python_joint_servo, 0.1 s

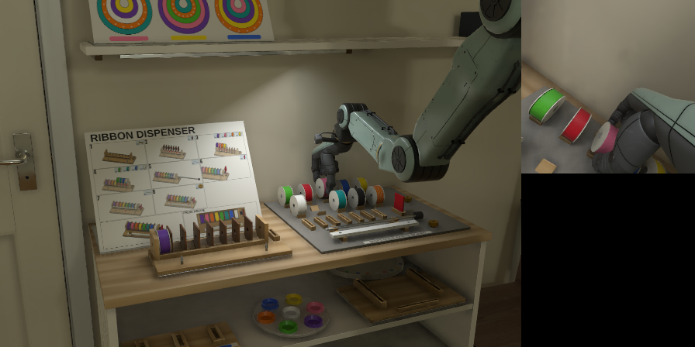R joints 25 35 67 3 -64 -5, 752 -274 55, 0 0 -100, 94 -34 0, 33, tips 20 20 149, 20 91 150, 8 52 82, -13 48 74. Torso joints 672. Base. Camera -320 851 542, 74 -61 -28, -64 -77 0
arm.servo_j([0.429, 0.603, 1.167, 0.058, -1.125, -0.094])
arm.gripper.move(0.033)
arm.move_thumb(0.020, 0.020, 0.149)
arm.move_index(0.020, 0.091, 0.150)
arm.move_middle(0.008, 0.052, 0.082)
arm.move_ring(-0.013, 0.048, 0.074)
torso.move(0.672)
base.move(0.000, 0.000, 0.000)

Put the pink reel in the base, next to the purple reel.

arm.servo_j([0.429, 0.618, 1.249, 0.055, -1.221, -0.087])
arm.gripper.move(0.018)
arm.move_thumb(0.020, 0.033, 0.147)
arm.move_index(0.021, 0.078, 0.148)
arm.move_middle(0.008, 0.052, 0.078)
arm.move_ring(-0.013, 0.049, 0.071)
base.move(0.000, 0.000, -0.001)
